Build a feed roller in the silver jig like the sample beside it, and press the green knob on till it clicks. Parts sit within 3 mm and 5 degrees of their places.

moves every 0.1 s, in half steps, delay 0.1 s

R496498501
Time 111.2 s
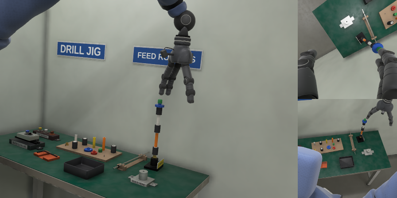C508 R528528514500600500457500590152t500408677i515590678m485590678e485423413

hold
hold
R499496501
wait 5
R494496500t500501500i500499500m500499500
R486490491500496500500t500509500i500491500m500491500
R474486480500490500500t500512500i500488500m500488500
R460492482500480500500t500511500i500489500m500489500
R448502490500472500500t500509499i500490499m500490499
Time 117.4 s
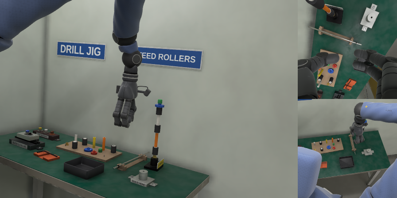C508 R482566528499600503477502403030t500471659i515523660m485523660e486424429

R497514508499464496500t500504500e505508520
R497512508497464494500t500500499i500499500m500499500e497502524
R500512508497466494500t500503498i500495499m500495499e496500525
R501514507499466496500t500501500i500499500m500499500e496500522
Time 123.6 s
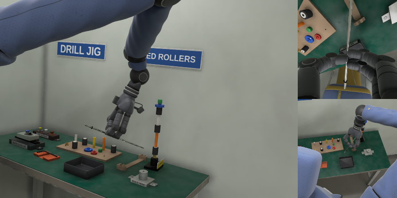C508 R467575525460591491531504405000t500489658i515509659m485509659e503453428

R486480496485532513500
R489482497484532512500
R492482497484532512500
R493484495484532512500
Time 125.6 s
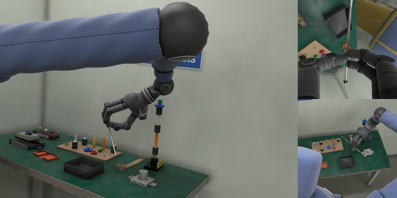C508 R466564519423564507441435453000t500489658i515509659m485509659e513485402

R507496496478526514500
R509498495477526513500
R507498496475526514500
R507498496475524514500
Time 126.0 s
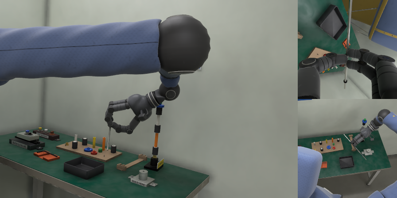C508 R469564519419557513441422477000t500489658i515509659m485509659e513493396

R509496495477524516500
R509496495475524517500
R509498495474522516500
R510498496474522516500
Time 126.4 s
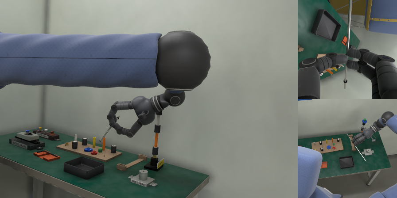C508 R471563518416551517448414500000t500489658i515509659m485509659e513499393

R510498496475522517500
R510496493475520517500
R510498493474520518500
R510496493474520518500
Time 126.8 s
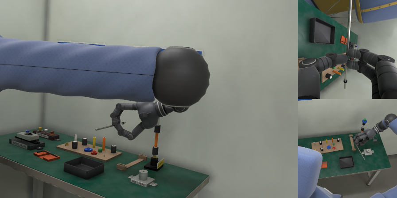C508 R474563516413543522463411528000t500489658i515509659m485509659e513508388

R510498493474520518500
R513498494474518518500
R513498494474518518500e495522483
R512498492472518520500
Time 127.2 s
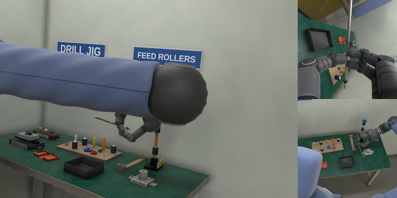C508 R477563515411537527479414547000t500489658i515509659m485509659e512514385

R513496491473518521500
R516496491473516521500
R516498491473516521500
R516498491473516521500
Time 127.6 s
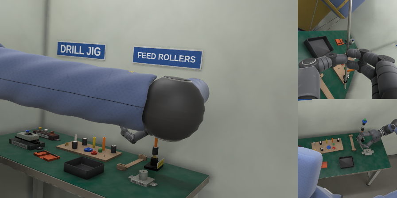C508 R480562513410529532499425566000t500489658i515509659m485509659e510520380

R516498488473516521500
R518496487473516521500
R522496486475514523500
R525496486475514523500
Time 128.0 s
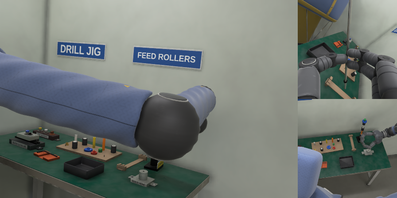C508 R485562510410520539521444580000t500489658i515509659m485509659e508530374

R528498483475516523500
R529500479475516526500
R532498479475516526500
R532498479476514524500
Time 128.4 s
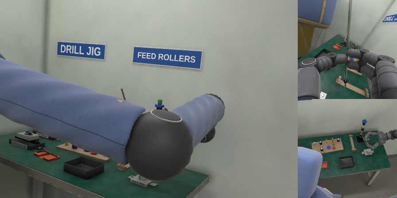C508 R492562506412513545538463585000t500489658i515509659m485509659e505535370

R532502479477514526500
R531504480479512527500
R528510480480510526500
R523514484483508520500
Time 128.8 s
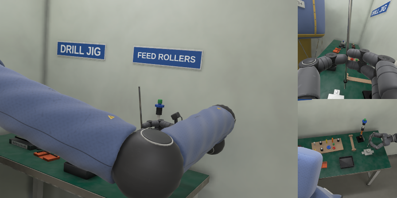C508 R500563502415505552551487585000t500489658i515509659m485509659e501543365

R513524491489506512500e497506494
R503528497495502507500
R499518501
R497506503
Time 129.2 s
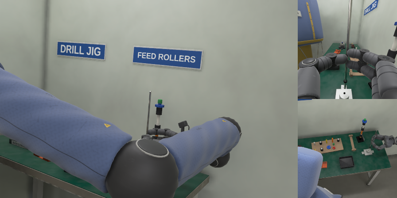C508 R504569499417500556556501583000t500489658i515509659m485509659e500546364

hold
hold
hold
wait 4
R496500501
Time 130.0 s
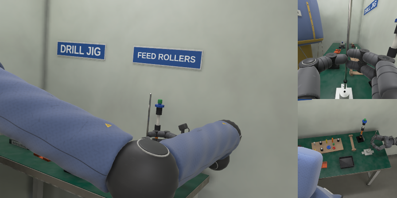C508 R504569499417500556556500583000t500489658i515509659m485509659e500546364

R499502499
R500506497
R500506497499502499500
R497506500
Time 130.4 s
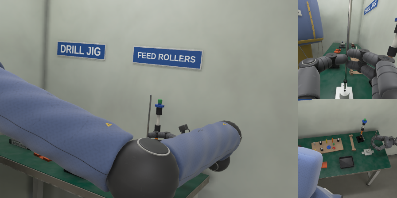C508 R504570499417500556556500583000t500489658i515509659m485509659e500546363

R494506503
R491506505
R491506505
R493506504
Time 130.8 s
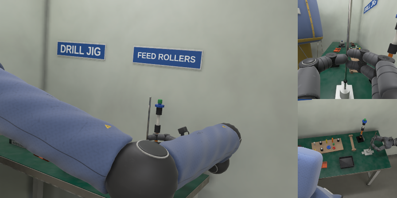C508 R504572499417500556556500583000t500489658i515509659m485509659e500547363

R494506503
R496506501
R497506500
R499506499
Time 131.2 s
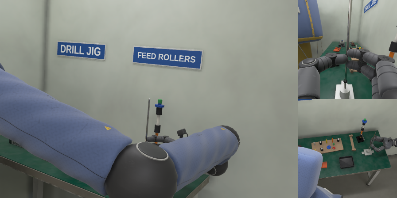C508 R503574500417500556556500583000t500489658i515509659m485509659e500548364

R500508500
R499508501
R497508500
R497508500
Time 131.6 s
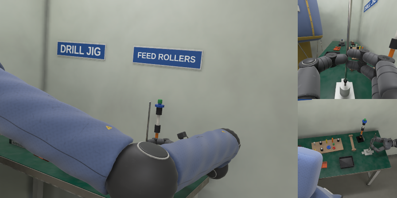C508 R504577499417500556556500583000t500489658i515509659m485509660e500548364

R496508501
R496506501
R496504501
hold
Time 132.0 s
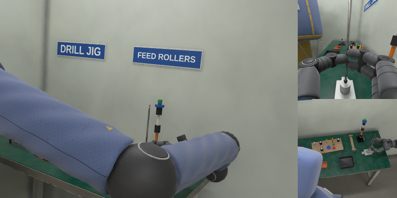C508 R504579499417500556556500583000t500489658i515509659m485509660e500548365

hold
R497498500
hold
Rt500508496i500492496m500492496
Rt500503498i500497498m500497498
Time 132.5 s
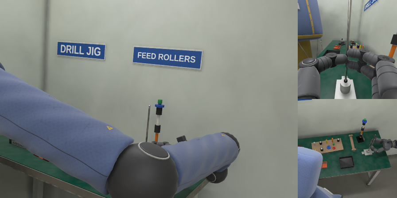C508 R504579499417500556556500583000t500489658i515509659m485509660e500548365

Rt500499500i500501500m500501500
Rt500498500i500502500m500502500
Rt500497500i500504500m500504500
Rt500495500i500505500m500505500
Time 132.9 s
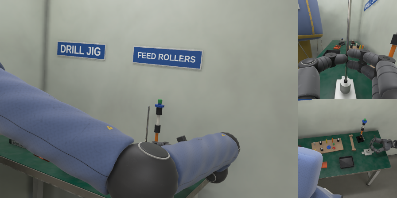C508 R504579499417500556556500583001t500487658i515510660m485511660e500548365

Rt500493500i500508500m500508500
Rt500494500
Rm500505500
hold
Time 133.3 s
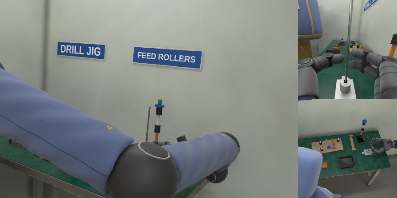C508 R504579499417500556556500583015t500480658i515518660m485518660e500548365

Ri500501500
R500496500
R504496496
R516496485
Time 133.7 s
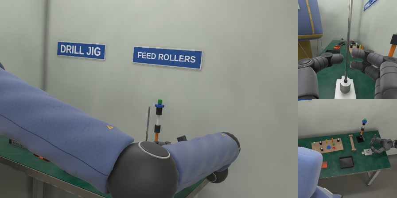C508 R504579499417500556556500583017t500480658i515518660m485519660e500548365

R524496476500498497500e518440511
R509488462502498490500e512424484
R484478450505496482500e495430459
R455468435508494474500e482440435
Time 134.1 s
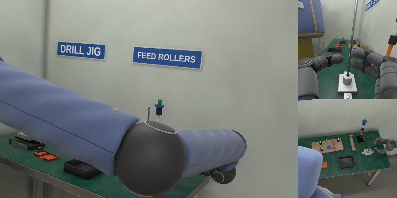C508 R507577490417505555555495583017t500480658i515518660m485519660e501535360

R438464432509492468500e470444425
R429464440507492466500t500501500m500499500e467446425
R426466457507490466500e472454439
R427472482507488466500
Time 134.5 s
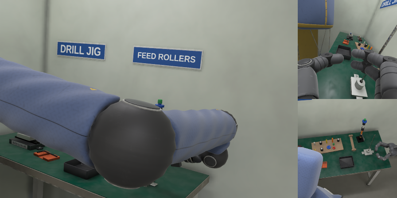C508 R493571477417522551547477585016t500480658i515518660m485519660e493525343

R429478505507486466500
R431482525507486466500
R432486538507484466500
R432488548506484468500
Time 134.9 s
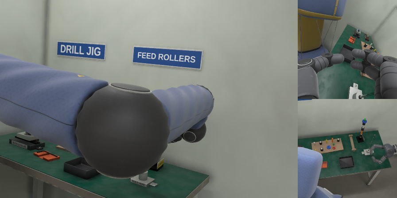C508 R478568481420540544529462588015t500481658i515518660m485518660e493521342

R432490556507484469500
R433492563507484469500e533484548
R434494570504482469500e536478567
R434494576504482469500e543480580
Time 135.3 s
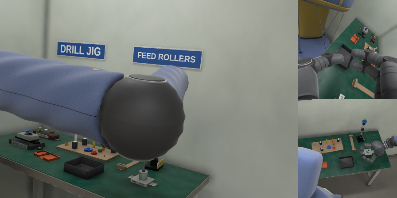C508 R464567494426557536507454588015t500481658i515518660m485518660e500517354

R434496579506482471500e544482590
R435496583504480472500e546474607
R433502587503478470500
R435500589501478472500
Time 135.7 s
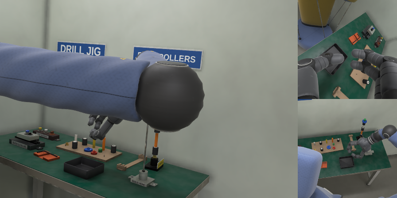C508 R452568510434569528486452587015t500481658i515518660m485518660e508513371

R436498587503478473500
R438504586503478473500e522462644
R438506583501478475500e512456648
R439506585501476475500e502456654
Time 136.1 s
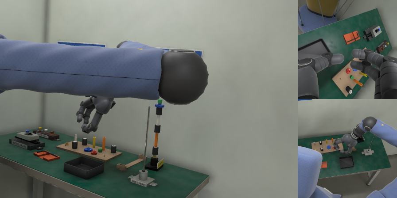C508 R437569531446583517459457580015t500481658i515518660m485518660e516503412

R442508582500476476500e492456653
R445508582500476476500
R445514579500474476500
R448516579500474476500
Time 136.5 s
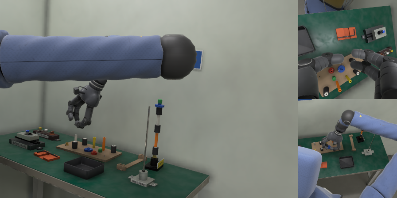C508 R426572549460591507437467570015t500481658i515518660m485518660e512493448

R452520578500474476500e453456642
R452526575500474476500e441424632
R460534572501474475500e430420625
R468542564503474473500e434440608
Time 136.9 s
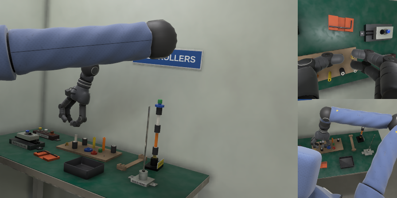C508 R418578563474596500421478558015t500481658i515518660m485518660e503483471

R479554557504474475500e428446600
R486564553505474476500e427450590
R489572550507476475500
R491568538505482479500
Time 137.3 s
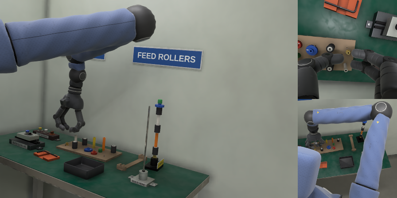C508 R414593578495600499408495538015t500481658i515518660m485518660e483470500

R495558521502488487500
R498536507
R500514500
hold
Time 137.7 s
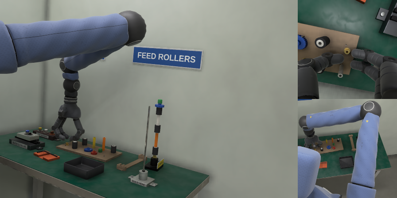C508 R413602581500600499406500533015t500481658i515518660m485518660e479474506

R497496497501500499500
hold
R497498500
hold
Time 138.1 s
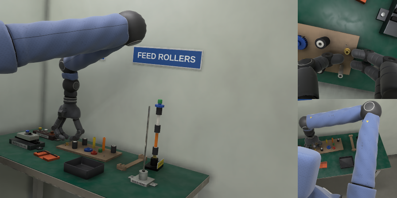C508 R413601580501600500405501533015t500481658i515518660m485518660e479473506

hold
R501500499
hold
hold
R497500500
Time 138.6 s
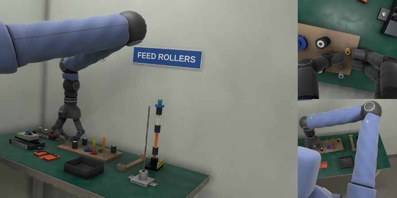C508 R414602580501600500406501533015t500481658i515518660m485518660e479474506

R499512499501500501500
R499522499t500502499i500498499m500498499
R499516499t500504500i500496500m500495500
hold
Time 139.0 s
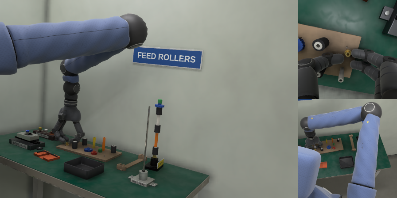C508 R414605580500600500406500533014t500481658i515518659m485517659e480476506

R499498499t500504501i500496501m500496501
Rt500503501i500496501m500496501
Rt500503500i500495500m500495500
Rt500504500i500495500m500495500
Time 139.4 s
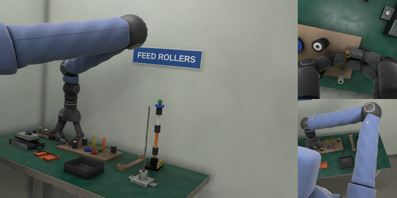C508 R414605580500600500405500533004t500486659i515513661m485511660e480476506

Rt500500499i500499499m500499499
R499500501t500502498i500498498m500500499
Rt500503497i500496497m500499498
hold
